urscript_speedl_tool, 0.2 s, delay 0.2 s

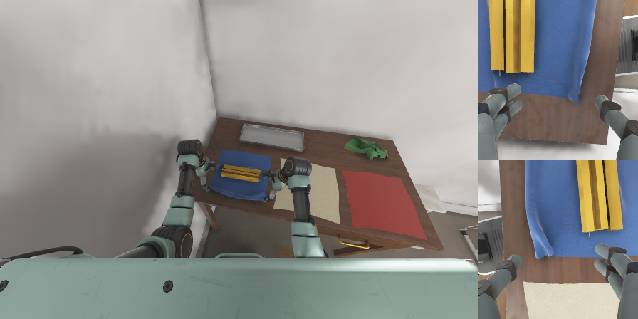R 131 694 320, -31 95 11, 21 -4 98, 97, tips 0 -58 146, 12 56 147, -12 56 147. L -138 695 374, 19 98 0, -19 4 -98, 97, tips 0 58 146, 12 -57 147, -12 -57 147. Base. Head 0 55. Camera 1558, 0 82 57, 100 0 0

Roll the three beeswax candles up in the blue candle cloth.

speedl(in_tool([-0.002, 0.073, -0.009, 0.04, -0.11, 0.00]), a=5) # right
rq_move(52) # right
set_thumb([0.000, 0.000, 0.000]) # right
set_index([0.000, 0.000, 0.000]) # right
set_middle([0.000, 0.000, 0.000]) # right
speedl(in_tool([0.005, -0.073, -0.010, -0.07, -0.05, -0.01]), a=5) # left
rq_move(53) # left
set_thumb([0.000, 0.000, 0.000]) # left
set_index([0.000, 0.000, 0.000]) # left
set_middle([0.000, 0.000, 0.000]) # left
set_base([0.000, 0.000, 0.00])
set_head([0.00, 0.00])
